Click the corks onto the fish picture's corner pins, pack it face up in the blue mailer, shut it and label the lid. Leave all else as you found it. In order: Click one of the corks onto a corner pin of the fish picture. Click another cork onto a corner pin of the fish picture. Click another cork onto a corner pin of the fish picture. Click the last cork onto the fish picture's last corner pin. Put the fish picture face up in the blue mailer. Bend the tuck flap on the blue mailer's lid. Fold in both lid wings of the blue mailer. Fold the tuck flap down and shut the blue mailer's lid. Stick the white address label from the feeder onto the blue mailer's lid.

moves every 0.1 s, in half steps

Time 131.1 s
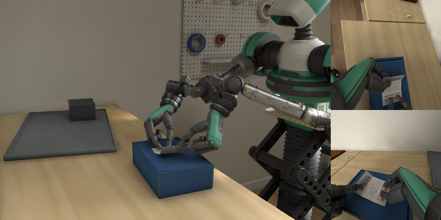C515 R501584474524576439408498462005t515532624i515560625m506544574r490540566l478539560e548565588 L515580459418555514470437571000t516466624i516448626m506456565r490458558l478459552e628561459

Lt500512500i498475498m500500506r500500504l501502505
Lt499508500i498477495m500500506r500500504l500501504
Rt497499501 Lt500502500i499492499m500501504r500503504l500501502
Lt500499500i500504502m500501503r500502504l500500502
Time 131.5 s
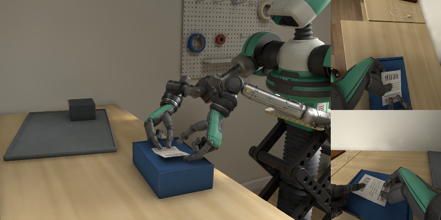C515 R501583474524576439408499462004t515533625i515561626m506544574r490540566l478539560e548565588 L515580459418555514470437571019t515475624i514425624m507457572r490459563l478460556e628561459

R500520502i498505500 Li501508502m500500502
Rt497498500 Lt500499500r500500502
Rt497497500 Li500503500l500500502
hold
